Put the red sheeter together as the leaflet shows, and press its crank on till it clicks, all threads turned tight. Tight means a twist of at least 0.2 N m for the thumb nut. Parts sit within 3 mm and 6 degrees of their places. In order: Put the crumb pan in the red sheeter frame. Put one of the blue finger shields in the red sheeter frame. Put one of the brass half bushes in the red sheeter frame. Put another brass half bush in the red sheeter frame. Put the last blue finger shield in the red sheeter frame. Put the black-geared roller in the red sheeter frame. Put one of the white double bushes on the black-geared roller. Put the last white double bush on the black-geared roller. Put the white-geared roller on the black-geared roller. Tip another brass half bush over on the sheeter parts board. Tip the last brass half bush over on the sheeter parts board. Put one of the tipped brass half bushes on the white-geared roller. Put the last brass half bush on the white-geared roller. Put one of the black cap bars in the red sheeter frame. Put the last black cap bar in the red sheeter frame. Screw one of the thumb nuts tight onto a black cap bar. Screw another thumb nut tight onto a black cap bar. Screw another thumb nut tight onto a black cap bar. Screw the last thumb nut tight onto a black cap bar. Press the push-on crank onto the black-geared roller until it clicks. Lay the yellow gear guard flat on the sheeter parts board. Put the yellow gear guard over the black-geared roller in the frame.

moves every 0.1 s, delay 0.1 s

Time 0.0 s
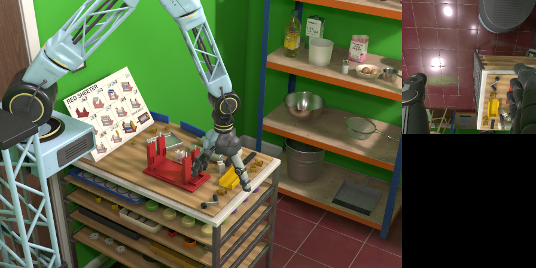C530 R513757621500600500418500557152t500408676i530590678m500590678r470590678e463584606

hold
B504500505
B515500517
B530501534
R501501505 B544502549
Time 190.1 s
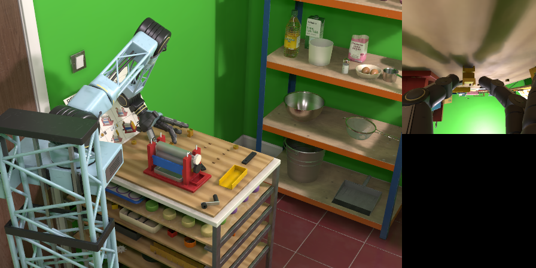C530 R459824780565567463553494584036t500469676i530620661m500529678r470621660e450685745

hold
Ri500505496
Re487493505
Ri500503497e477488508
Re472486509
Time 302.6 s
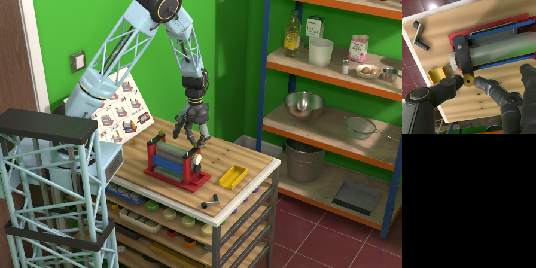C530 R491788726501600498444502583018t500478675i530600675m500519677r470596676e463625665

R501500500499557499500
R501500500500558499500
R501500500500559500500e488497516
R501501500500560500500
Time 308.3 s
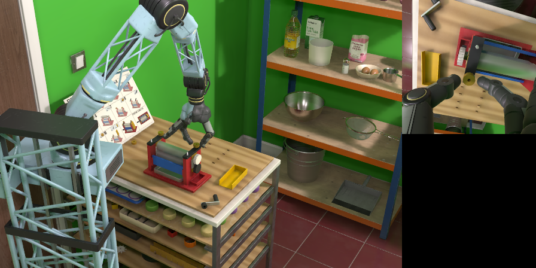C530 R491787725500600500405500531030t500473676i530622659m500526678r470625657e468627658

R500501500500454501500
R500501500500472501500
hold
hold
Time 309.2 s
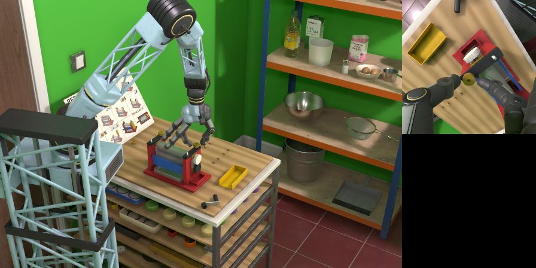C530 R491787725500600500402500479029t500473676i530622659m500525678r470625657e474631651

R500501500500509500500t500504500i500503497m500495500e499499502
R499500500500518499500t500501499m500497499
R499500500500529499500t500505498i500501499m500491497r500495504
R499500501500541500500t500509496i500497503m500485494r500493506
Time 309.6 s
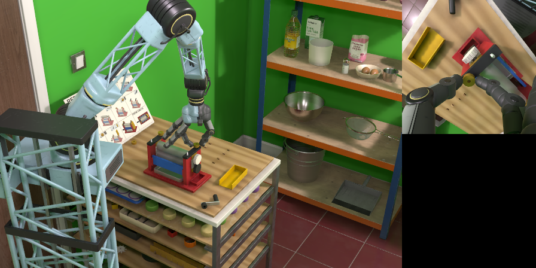C530 R491788725500600500400500493021t500477676i530621660m500521678r470625657e473630652

R500500501500549500500t500510496i500493505m500485494r500493506
R501499501500553500500t500511497i500492506m500486495r500492506
R500499501500554500500i500492506r500492506e483491519
R501499501500555500500i500492505r500492506
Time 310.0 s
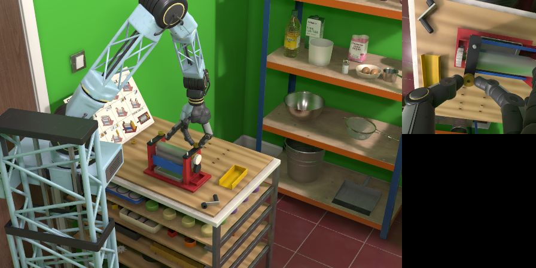C530 R490788726500600500416500554017t500478675i530614665m500519677r470617663e466626660

R501500500500556500500i500493505r500492505
R500500501500556499500i500495503r500492505
R500500501500556499500i500495503m500485494r500492505
R501500500500557500500i500498501r500492505
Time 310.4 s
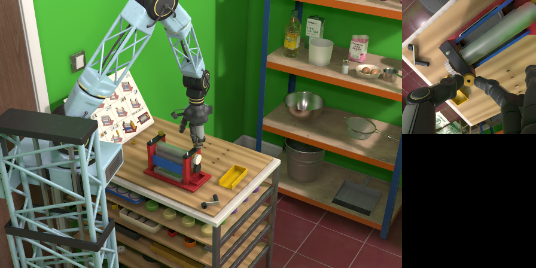C530 R491788726500600500478500598017t500479675i530607671m500519677r470607670e459623669

R501500500500557500500i500498501r500493504e486496518
R501500500500557500500i500498501r500496502
R501500500500558500500
R500500500500559500500i500498501r500498501
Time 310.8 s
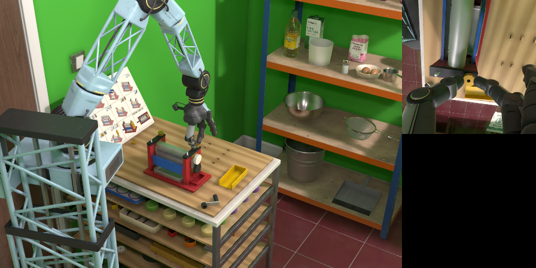C530 R491788726500600500555500584017t500478675i530603673m500519677r470599675e453621676

R500500500500559500500
R500500500499559500500t500510496i500498501m500486495
R500500500499560500500
R500500500499560499500
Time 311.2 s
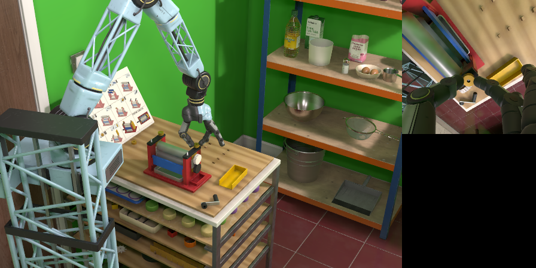C530 R491788725500600500599500516017t500478675i530601674m500519677r470597676e446620685

R500500500500559499500i500498501r500499500e484500518
R500500500500559499500
R500500500500558500500t500511496m500484494r500499500
R499500500500557500500i500498500r500498500
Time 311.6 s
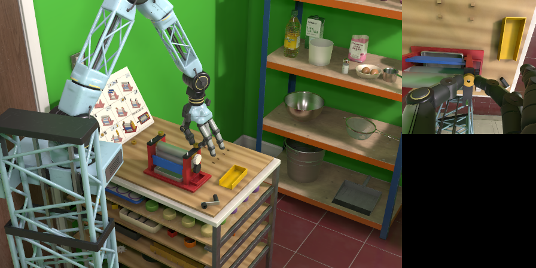C530 R491788725500600500578500437017t500478675i530600675m500519677r470596676e439621692

R499500500499556500500
R499500500499556500500i500498501
R500500500499557500500i500497501
R499500500500557499500e483506519
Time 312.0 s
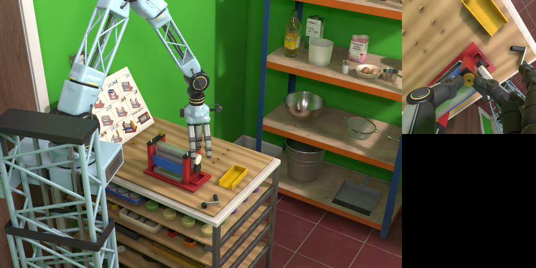C530 R491788725500600500509500400017t500479675i530597675m500519677r470594676e432622701

R499500501500556499500
R499500501500554500500
R499500501499536500500
R499500501499516500500
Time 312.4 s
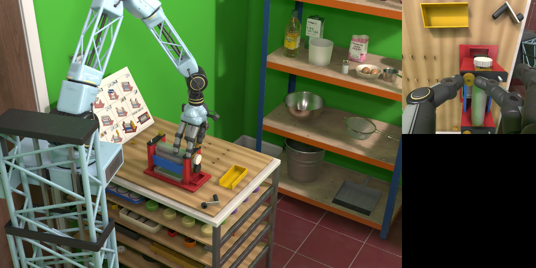C530 R491788725500600500436500423017t500479675i530594676m500519678r470594676e425625709

hold
hold
R499499501500497500500t500508497m500487495
R499499501500495500500t500503499m500495498
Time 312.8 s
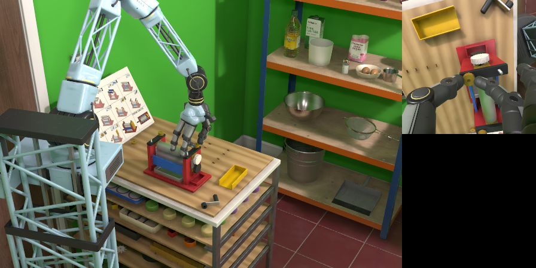C530 R491788725500600500425500434016t500479675i530594676m500519677r470594676e423626711

R500498501500487500500t500499500m500501500
R500499500500476500500
R501499499500462501500t500498500m500501500
R501499498500451501500t500498500m500501500
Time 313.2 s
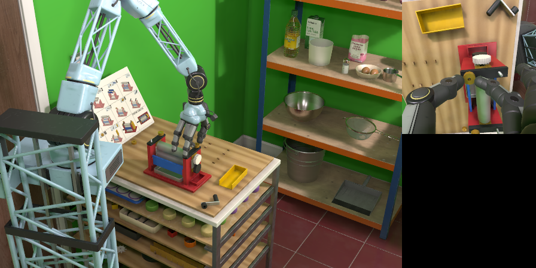C530 R490787726500600500437500422018t500479675i530594676m500521678r470594676e424625709

R501499499500445500500t500496500i500502499m500503500r500502499
R500499500501443500500t500496500m500504500e519492476
R500500500500442500500i500512494r500512494
R501500500500442500500t500497501i500516491r500516491
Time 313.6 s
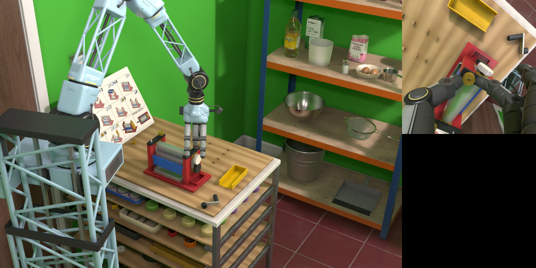C530 R491787725500600500505500400024t500476675i530595676m500523678r470595675e431622701

R500500500500442501500i500517490r500521488
R500499500500443501500i500515490m500501500
R500500500501443500500t500499500i500511492r500511492e518498476
R500500500501442500500t500499500i500509493r500507494
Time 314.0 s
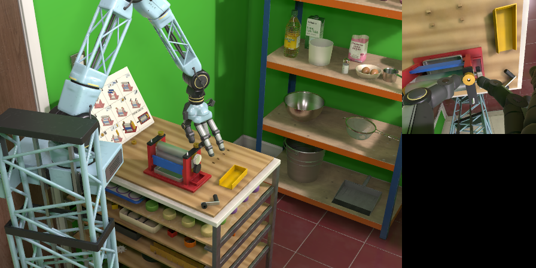C530 R491787725500600499576499436029t500473676i530614665m500525678r470617664e437620693

R500500500500442501500i500507495r500506495
R500499500500443501500
R500500500500443501500i500502498
R500500500500443500500
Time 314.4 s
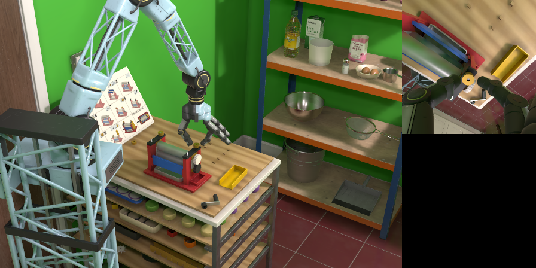C530 R491787726500600500599500511030t500472676i530624657m500526678r470625657e444620685

R500500500500442500500
R499500500500442500500e519502477
R500500500500443501500
R500500499500443501500
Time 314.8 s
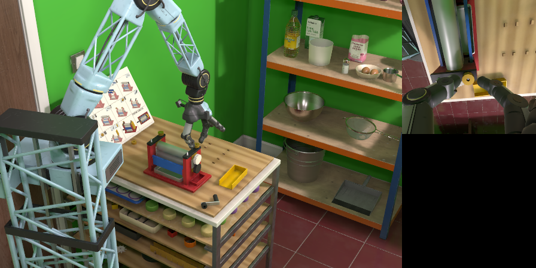C530 R491787726501600500560500580030t500472676i530624657m500526678r470625657e451620677

R500501500500443501500
R499501500500443501500
R500500500501444501500
R500500499501445501500
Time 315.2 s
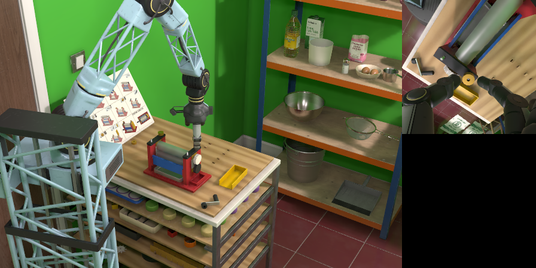C530 R491787726500600500484500599030t500472676i530624657m500526678r470625657e458622669

R499500499500446500500
R499500500500446500500
R500500500500445500500e519511477
R500501499500445501500
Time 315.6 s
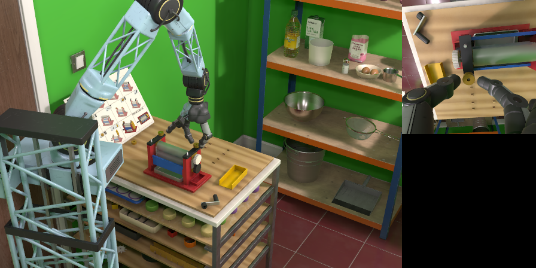C530 R490787726500600500419500559030t500472676i530624657m500526678r470625657e465625661

R501500499500446500500
R500500500500452500500
R499500501500470500500
hold
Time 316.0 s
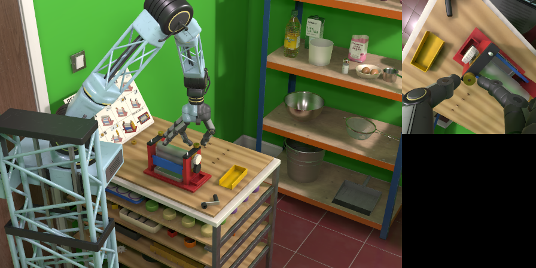C530 R491787725500600500401500489030t500472676i530624657m500526678r470625657e472630652

R500500500
hold
hold
hold
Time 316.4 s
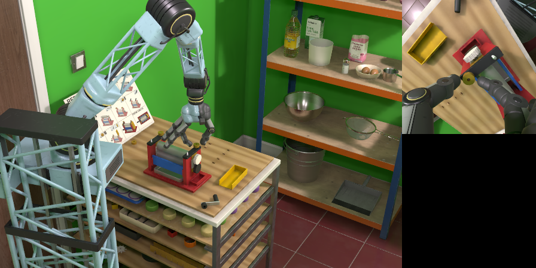C530 R490787726500600500402500479030t500472676i530624657m500526678r470625657e473630651

R500502500500501500500t500502500m500498500
R500504500500502500500t500505500m500495500
R500503500500504500500
R500501501500508500500t500505500m500495500
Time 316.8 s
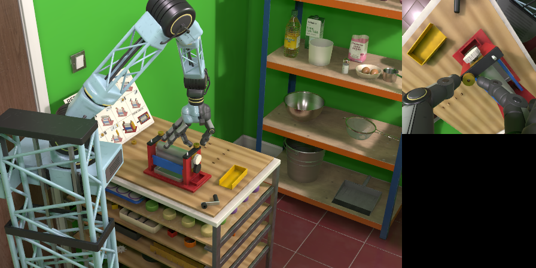C530 R491788725500600500402500480027t500474676i530624657m500524678r470625657e473631652

R499499501500518500500t500501500m500498500
R500500500500530500500t500504498i500497503m500492497r500498502
R500500500500542500500t500509497i500494505m500487495r500494505e488491514
R500500500500549500500t500510496i500493506m500484494r500491508
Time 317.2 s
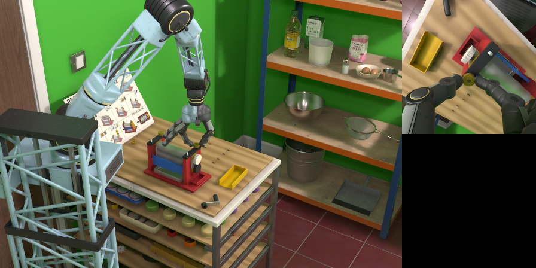C530 R491788726500600500400500504020t500477676i530624657m500521678r470624657e471629655

R500499501500553500500t500511496i500492506m500484494r500492507
R500499501500554499500i500492506r500492506
R500499501500555499500t500510497i500492506r500492506
R500499500500556500500i500492505r500494504
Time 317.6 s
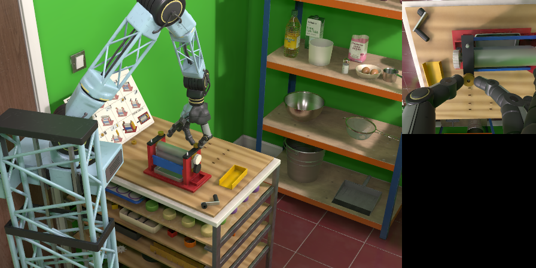C530 R491788726500600500428500569017t500478675i530615664m500519677r470614666e464625663

R501500500500556500500i500492505
R501500500500556500500i500492505
R500499501500557500500i500492505r500497502e485495518
R501499500500557500500i500492504r500496503
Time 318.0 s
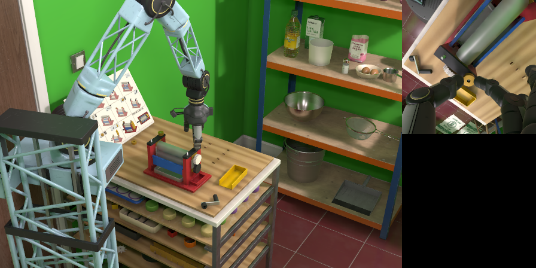C530 R491788726500600500498500600017t500478675i530606671m500519677r470608670e457622671

R501500500500557500500i500493503
R500500500500558499500i500494502r500499500
R500500500499559499500t500511496i500496502r500502498
R500500500499559500500
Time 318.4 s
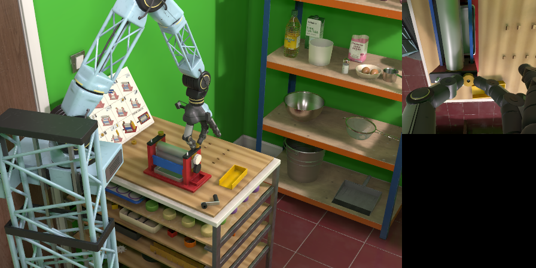C530 R491788726500600501571500571017t500478675i530596675m500519677r470605673e451621679

R500500500500559500500
R500499500500559500500
R500499500500559499500e484500518
R500500500500560499500
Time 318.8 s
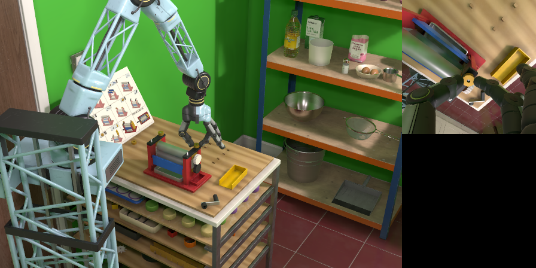C530 R491788725500600500600500495017t500478675i530594676m500519677r470601674e444620687

R500500500500559499500
R500500500500558500500
R500500500499557500500
R500500500499557500500
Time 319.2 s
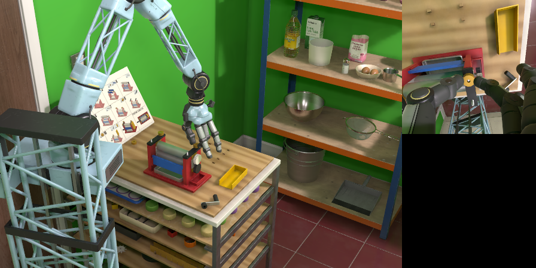C530 R491788725500600500564500423017t500478675i530594676m500519677r470601674e437621695

R499500501500556500500
R499499501500556500500e484505518
R500500500500556500500
R500500500499557500500
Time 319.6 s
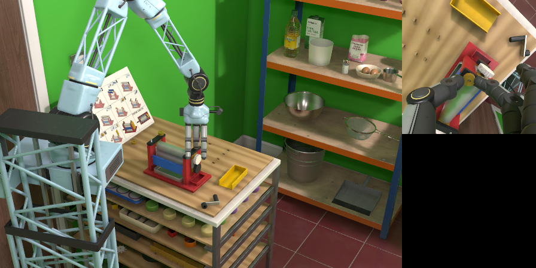C530 R491788725500600500489500401017t500479675i530594677m500519677r470601674e430623703

R499500501499554500500
R499500501499537500500
hold
hold
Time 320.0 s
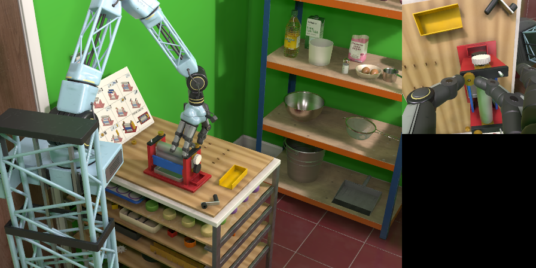C530 R491788725500600500427500431016t500480675i530594677m500519677r470601674e424626711

R499501500500499500500
hold
R499500501500499500500t500505498m500491497r500504498
R499500501500498500500t500501500m500499500r500501500
R500499500500493500500t500499500m500501500
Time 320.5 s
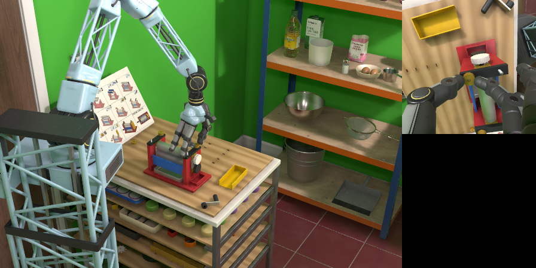C530 R491788725500600500426500433016t500480675i530594677m500519677r470602674e423626712

R500499500500484500500
R500499499500471500500t500499500m500500499
R500499499500457500500t500498500m500501500
R500498499500448500500t500495500i500506497m500504500r500506497
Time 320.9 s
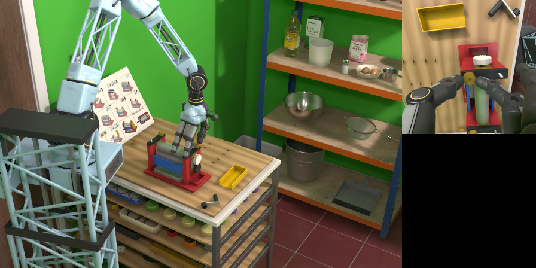C530 R491788725500600500441500419019t500479675i530594677m500521678r470600675e425625709

R501499500500444500500t500494500e519492476
R500499500500443501500t500496500i500511495r500509494
R501500500500442501500i500515491r500513491
R500500500500442500500i500516490r500513491
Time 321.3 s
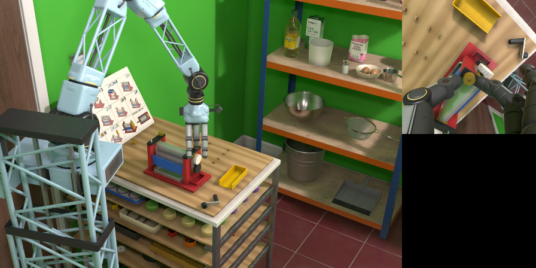C530 R491787725500600500513500401028t500473675i530601673m500525678r470606672e432622701

R500500500501442500500t500499500i500515489r500512491
R500500500500442500500i500512491m500501500r500509492
R501500499500443501500t500499501i500509493r500506494
R500500500500443501500r500505496
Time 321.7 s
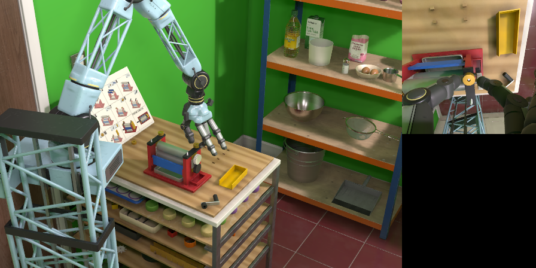C530 R491787725501600500582499442029t500473675i530619661m500525678r470620661e438620693

R500499500500443501500e519499477
R500499500501442500500
R500500500501442500500r500504496
R499500500500443501500
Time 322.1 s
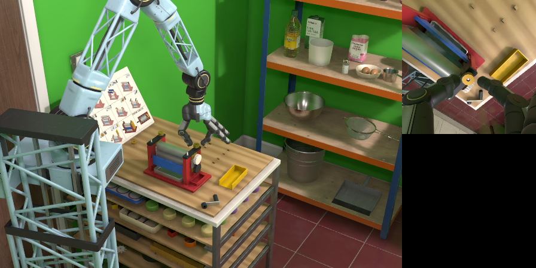C530 R491787726500600500598500519031t500472676i530625657m500526678r470622659e445620684

R499500500500443501500r500503497
R500500500500443500500r500503497
R500501499500442500500
R500500500500442500500
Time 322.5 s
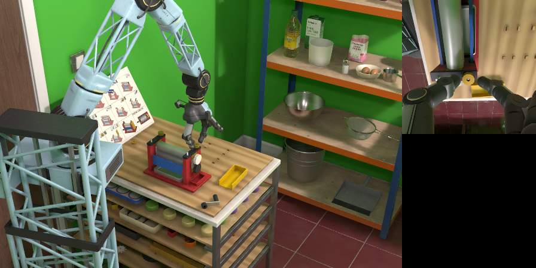C530 R491787726500600500554500584031t500472676i530624657m500526678r470621660e451620677

R500500500500442501500e520506477
R500500500500443501500r500503497
R500500499500443501500
R499500500500444500500
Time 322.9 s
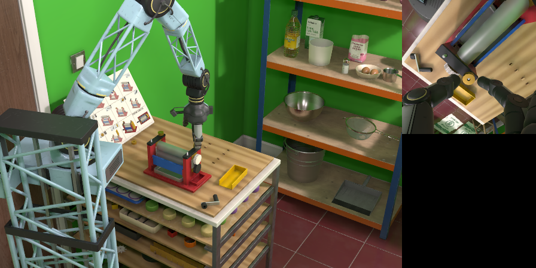C530 R491787726500600500475500597031t500472676i530624657m500526678r470621661e458622669

R499501500500445500500r500503497
R500501500500445500500e520510477
R500500500500445501500r500503497
R500500499500446501500r500503497
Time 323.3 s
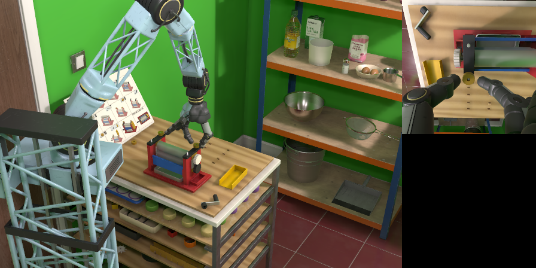C530 R490787726500600500414500551031t500472676i530624657m500526678r470619662e466626661

R500500499500447501500r500503497
R499500500500461500500r500507494
R500500500501481500500
Rr500508493
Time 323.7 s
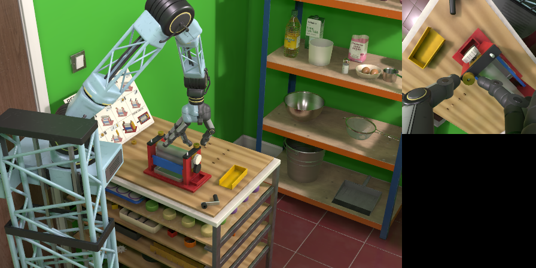C530 R491787725500600499401500483031t500472676i530624657m500526678r470618663e473630652

R500500500500500500500r500503497
R500500500
R500501500t500503500m500499501
R499502500500501500500t500506500m500496501
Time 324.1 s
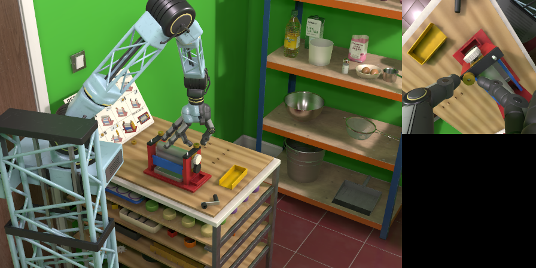C530 R491787725500600500402500479031t500472676i530624657m500526678r470624657e473630652

R499504500500502500500
R500503500500505500500t500505500m500494500
R500501501500509500500t500503499m500496498
R500500500500519500500t500506498i500498502m500491497r500496504
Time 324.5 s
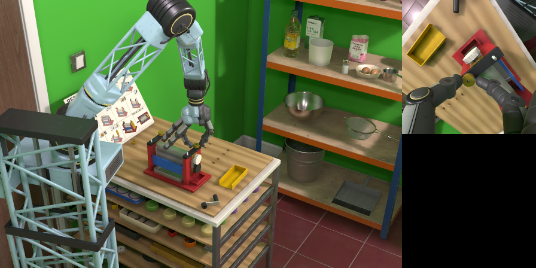C530 R491788725500600500402500482022t500477676i530624657m500522679r470625657e473631653

R500500500500531500500t500509496i500494505m500486494r500493506
R500500500500542500500t500511496i500491508m500484494r500493506
R500499501500550500500i500492507r500492506e484490518
R500499501500554500500t500511496i500492506m500484494r500492506
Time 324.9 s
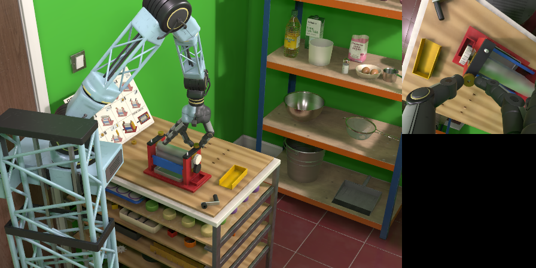C530 R491789725500600500402500521018t500479675i530619662m500520677r470619662e469628657

R500499501500554500500i500492506r500492506
R500499501500555499500r500492505
R500499501500556499500i500498501r500492505
R500499501500556500500r500492505
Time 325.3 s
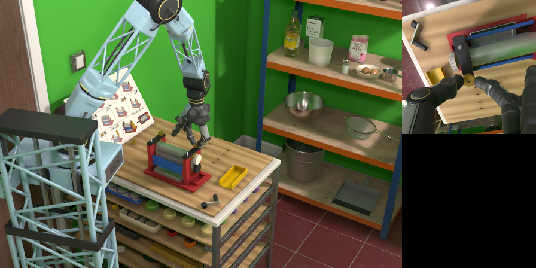C530 R491789726500600500444500583017t500479675i530609670m500519677r470610669e462624666

R501499501500556500500r500492504e486495518
R501499501500557500500i500497502r500494503
R501499501500557500500i500495503r500496502
R501499500500557500500r500495502
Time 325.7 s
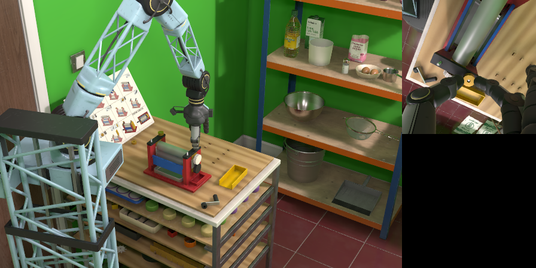C530 R491789726500600500520500598017t500478675i530607670m500519677r470600674e456622674

R501499500500558500500
R500499500500559500500
R500499500499559500500
R500500500499560500500i500498501
